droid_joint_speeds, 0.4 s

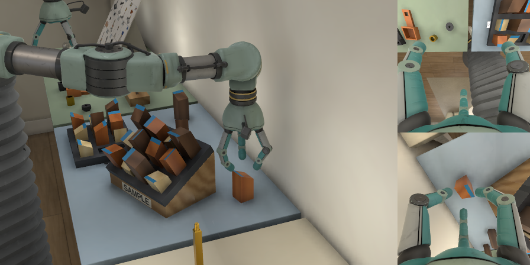R joints 78 73 -81 49 -123 104 22, 415 -700 100, 0 1 -100, -20 98 1, 51, tips 0 -33 147, 29 17 147, -29 17 147. L joints 105 19 -92 104 -111 109 -41, 446 34 241, 0 0 -100, 0 -100 0, 142, tips 0 82 147, 71 -41 147, -71 -41 147. Torso joints 340. Base. Camera -422 -1354 681, 66 62 -43, 67 -74 -5

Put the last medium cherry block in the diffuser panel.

[-0.26, -0.06, 0.06, -0.08, 0.18, -0.26, 0.08, 0.68, 0.000, 0.008, 0.000, -0.011, -0.006, 0.000, 0.011, -0.004, 0.000, 0.00, 0.00, 0.00, 0.00, 0.00, 0.00, 0.00, 0.00, 0.000, 0.000, 0.000, 0.000, 0.000, 0.000, 0.000, 0.000, 0.000, 0.000, 0.000, 0.000, 0.000]
